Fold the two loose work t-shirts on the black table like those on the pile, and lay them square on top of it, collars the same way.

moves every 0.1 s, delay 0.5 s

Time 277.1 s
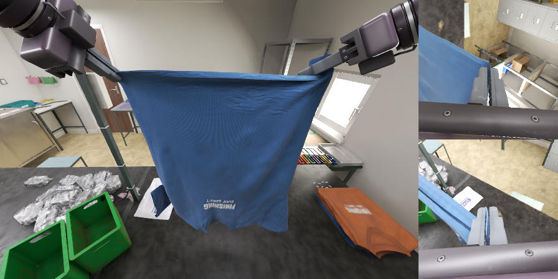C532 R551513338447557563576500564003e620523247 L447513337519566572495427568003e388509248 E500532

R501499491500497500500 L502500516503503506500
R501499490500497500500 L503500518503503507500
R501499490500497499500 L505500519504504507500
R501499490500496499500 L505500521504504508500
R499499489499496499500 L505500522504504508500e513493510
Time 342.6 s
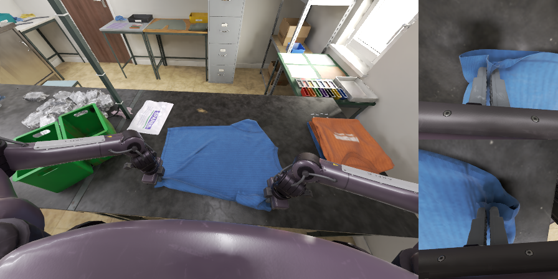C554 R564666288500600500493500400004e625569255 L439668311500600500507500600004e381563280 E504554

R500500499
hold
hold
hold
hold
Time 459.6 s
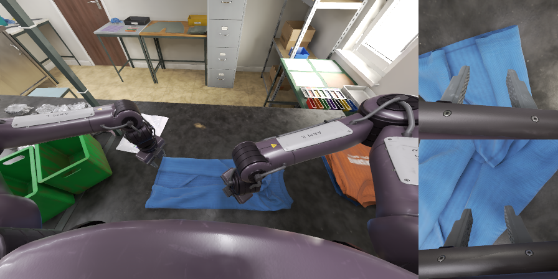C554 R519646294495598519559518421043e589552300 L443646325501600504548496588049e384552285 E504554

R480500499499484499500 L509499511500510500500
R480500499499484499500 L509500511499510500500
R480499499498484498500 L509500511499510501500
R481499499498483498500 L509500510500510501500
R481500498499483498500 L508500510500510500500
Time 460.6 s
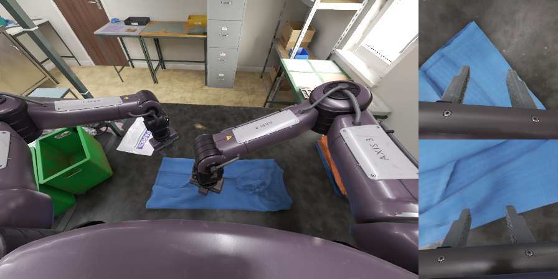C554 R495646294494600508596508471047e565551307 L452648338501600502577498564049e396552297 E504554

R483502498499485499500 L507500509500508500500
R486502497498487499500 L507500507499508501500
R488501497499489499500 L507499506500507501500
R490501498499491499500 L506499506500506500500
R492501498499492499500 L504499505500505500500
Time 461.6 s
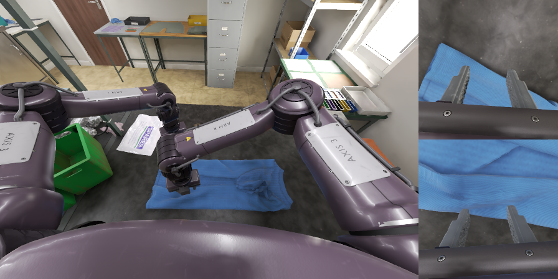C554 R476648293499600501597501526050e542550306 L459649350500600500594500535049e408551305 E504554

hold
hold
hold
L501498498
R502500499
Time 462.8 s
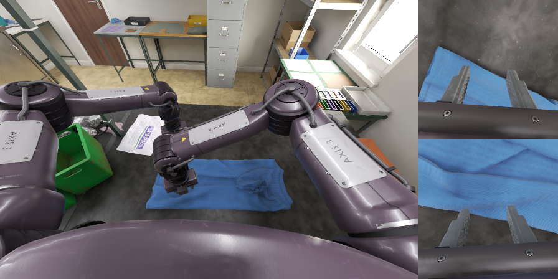C554 R474649293500600500595500531050e541550305 L460649351500600500595500531049e409551306 E504554

B478544464
B475549459
B474552456
B473554454
B474553455
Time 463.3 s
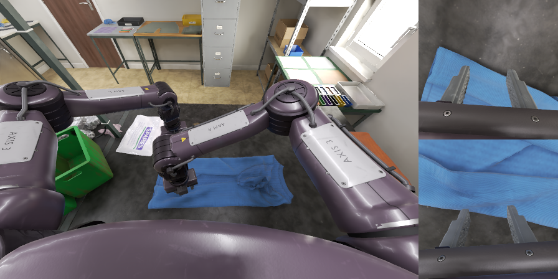C554 R473649293499600500595501531050e540550306 L460649350500600500595500531049e408551305 E504554

B475550457
B478545462
R502499499 B481538468
B485529475
B490519484
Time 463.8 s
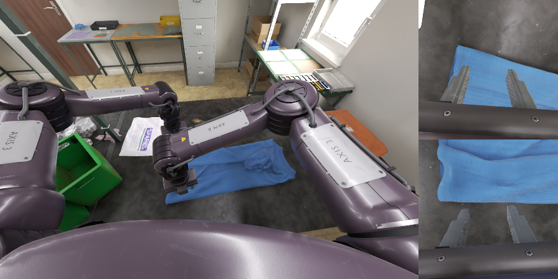C554 R474649293500600500595500531050e540550306 L460649351500600500595500531049e409551306 E504554

B496508493
hold
hold
hold
hold
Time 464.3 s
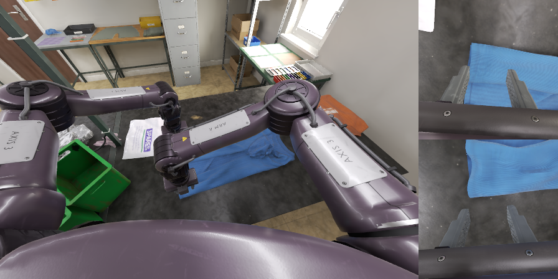C554 R475649294500600500595500531050e543550306 L461649351500600500595500531049e411551307 E504554

hold
hold
hold
hold
hold
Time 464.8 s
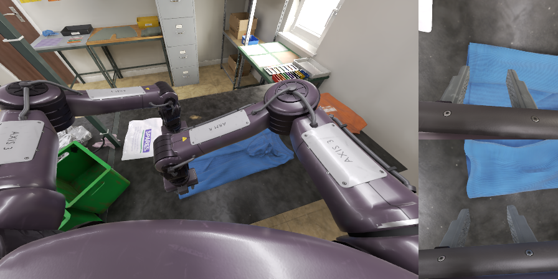C554 R474649293500600500595500531050e540550305 L460649350500600500595500531049e409551306 E504554

R501503499 L501503499
R501507499 L500507499
R501512500 L500511500500501500500
R501515501 L502514501
R501516501 L502516500500502500500
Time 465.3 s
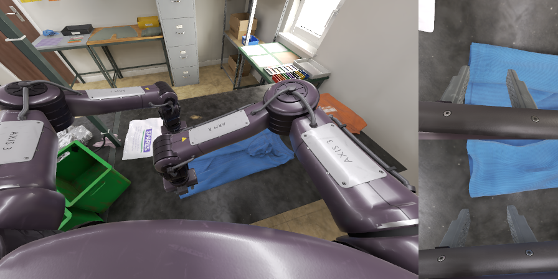C554 R474649293500600500595500531050e541550305 L460649351500600500595500531049e409551306 E504554

R502516500 L502516500501502500500
R502516500 L501516499
R501516499 L501515499500501500500
R500516499 L501515500
R501516499500499500500e499516498 L501516500
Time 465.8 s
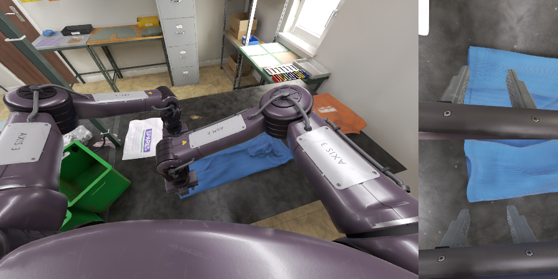C554 R474655294500600500595500531050e540553305 L461655351500600499595500530049e411553307 E504554

R501516500e503520498 L501516500
R501515499e503516498 L501515499
R501512499e501512498 L502512499
R501509499e501511498 L501509499
R501504499
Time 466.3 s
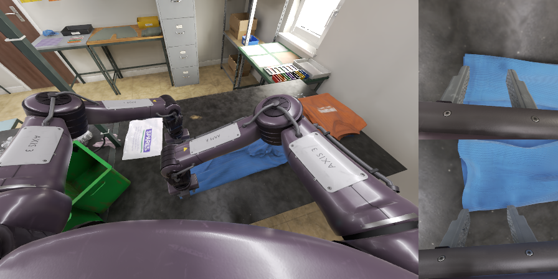C554 R475664294500600500595500532050e538558304 L461664352500600500596500528049e413558307 E504554

hold
L501499499
hold
hold
R501501499 L501500499
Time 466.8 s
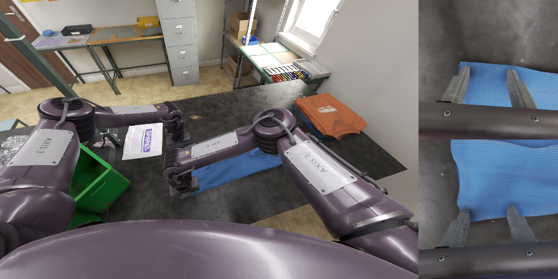C554 R475671294500600500595500532050e539567303 L461671352500600500596500528049e415562308 E504554

R501502498 L501501499501500501500
R500502498501500500500 L500501498
L500501498
R501501499
hold
R501500499 L501499499
hold
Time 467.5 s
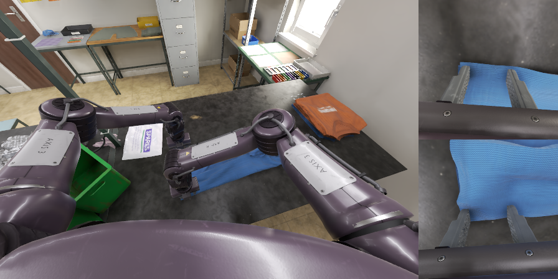C554 R475672294500600500595500532050e539567303 L461672352500600500596500528049e416563308 E504554

hold
R501500499 L501500499
R501501499 L501501499
L501502499
R501501499
L500501499
R500501499 L500502499
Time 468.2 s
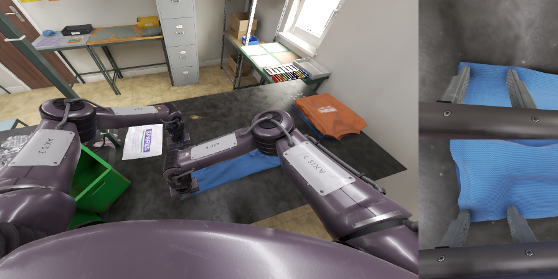C554 R474672294500600501595500532050e538568303 L461672352500600500596500528049e416563308 E504554

R500501499
R501501499
R501502499
L501502499
hold
hold
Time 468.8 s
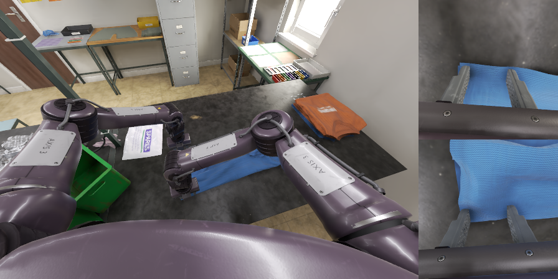C554 R474673294500600501595500532050e538568303 L461672352499600500596500528049e416563308 E504554

hold
R501501499500500501494 L501503499500501499495
hold
L500502499
R501502499
hold
L501502498
R500502499499500500496 L501502498501500500495
hold
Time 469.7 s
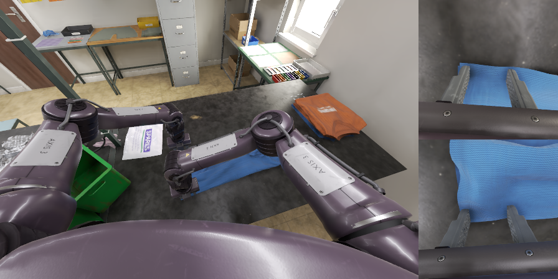C554 R474673294500600501595500532050e538568303 L461672353500600500596500527049e416563309 E504554

hold
hold
R500501499500500501494 L501503499500500500495
hold
R500502499
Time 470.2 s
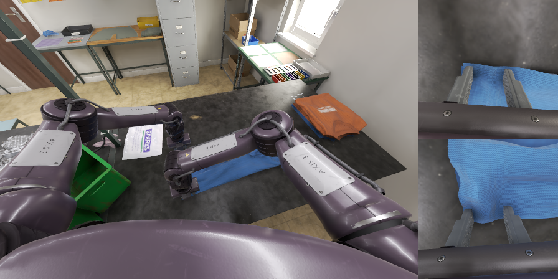C554 R474673294500600501595499532040e538568303 L461672353499600501596500528040e416563308 E504554

L501502498
R500502498500500501495 L501502498500500499494
hold
R501502498499500500500
hold
R500502498499500500495 L501503499500500500495
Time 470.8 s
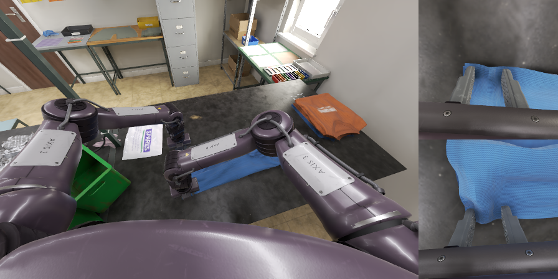C554 R474673294500600501595500532035e538568303 L461672353499600501596501528035e416563309 E504554

hold
R501502499500500501500 L501502498
hold
R500502498499500501495 L501503498500500500495
hold
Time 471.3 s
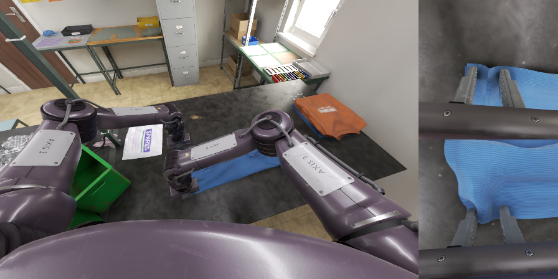C554 R474673294500600501595499532030e538568303 L461672352500600501596500528030e416563308 E504554

hold
R500502498500500500500
R500502498500500500494 L500502498500501499494
hold
R501501499 L501503498500500500500
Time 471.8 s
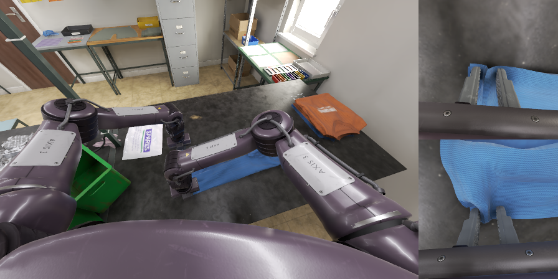C554 R474673294500600501595500532021e538568303 L461672353499600501596501528021e416563309 E504554

hold
R500502499499500501495 L500503498500500500494
hold
R500502498500500500500 L500503498
L500502498500500500494
